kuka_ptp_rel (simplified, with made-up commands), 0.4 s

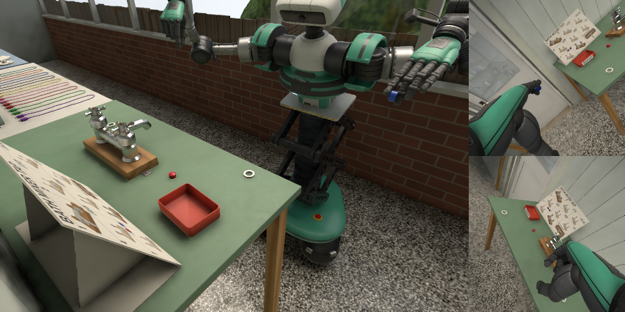R joints 89 60 -19 100 90 -113 3, 462 -322 1154, 0 0 -100, 85 53 0, 18, tips 15 24 124, 15 70 125, 6 44 74, -10 40 66, -21 39 59. L joints 89 112 -41 119 109 -68 5, 413 415 1114, 21 -3 -98, -96 16 -21, 96, tips 14 36 106, 28 -137 105, 5 -124 121, -13 -131 105, -31 -125 83. Torso joints 166. Base. Camera 1121 524 1380, -61 -56 -56, -66 75 -4

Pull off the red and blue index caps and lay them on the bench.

R: PTP_REL {A1 -1.79, A2 -0.75, A3 -0.34, A4 -0.89, A5 -1.08, A6 0.60, A7 -0.77}
R: GRIP(17.7)
L: PTP_REL {A1 -4.71, A2 -0.25, A3 1.35, A4 -0.67, A5 0.13, A6 1.64, A7 -0.13}
SET_torso({t1 11.6})
